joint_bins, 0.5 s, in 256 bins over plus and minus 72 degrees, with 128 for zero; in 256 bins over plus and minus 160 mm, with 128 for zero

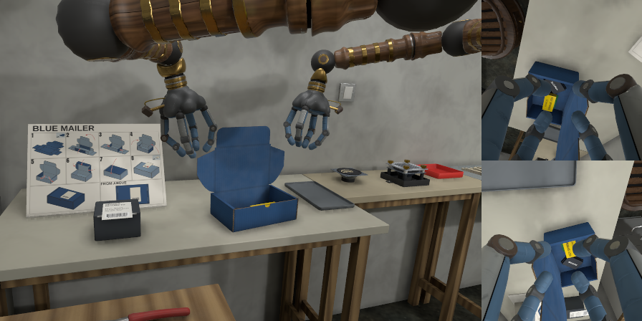R joints 41 93 -102 91 105 -69 -75, 732 -147 235, -4 25 -97, -51 83 23, 49, tips 0 -35 179, 35 0 179, 0 34 179, -34 0 179. L joints 50 82 -90 88 96 -83 -84, 737 254 238, -6 -26 -96, 52 82 -25, 50, tips 0 35 179, 35 0 179, 0 -34 179, -34 0 179. Torso joints 453. Base. Camera -192 643 457, 84 -49 -24, -50 -87 5

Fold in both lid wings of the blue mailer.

115 126 131 107 131 121 99 65 128 128 128 128 128 128 128 128 128 128 128 128 114 130 130 111 129 127 104 65 128 128 128 128 128 128 128 128 128 128 128 128 128 128 128 128
